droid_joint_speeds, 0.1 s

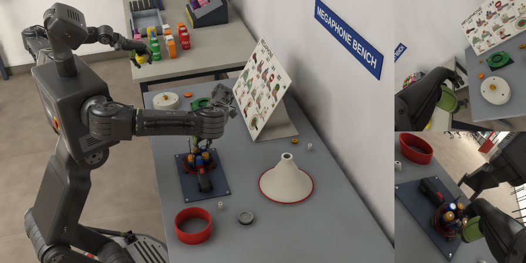R joints 80 31 -98 81 114 -98 -127, 405 -162 74, 0 1 -100, -100 6 0, 10, tips 16 30 124, 15 64 125, 6 45 63, -10 43 56, -22 42 51. L joints 63 93 -67 121 67 -40 29, 451 377 203, 20 -4 -98, -96 17 -20, 36, tips 15 -21 124, 24 -72 125, 6 -72 125, -10 -41 66, -21 -39 60. Torso joints 454. Base. Camera -288 -1356 1163, 40 70 -59, 84 -54 -8

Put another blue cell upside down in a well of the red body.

[-0.04, -0.01, -0.01, -0.03, -0.03, 0.03, -0.03, 1.00, 0.000, 0.000, 0.000, 0.000, 0.000, 0.000, 0.000, 0.000, 0.000, 0.000, 0.000, 0.000, 0.000, 0.000, 0.000, 0.00, 0.00, 0.00, 0.00, 0.00, 0.00, 0.00, 0.63, 0.000, 0.000, 0.000, 0.000, 0.000, 0.000, 0.000, 0.000, 0.000, 0.000, 0.000, 0.000, 0.000, 0.000, 0.000, 0.000, 0.000, 0.000, 0.00]
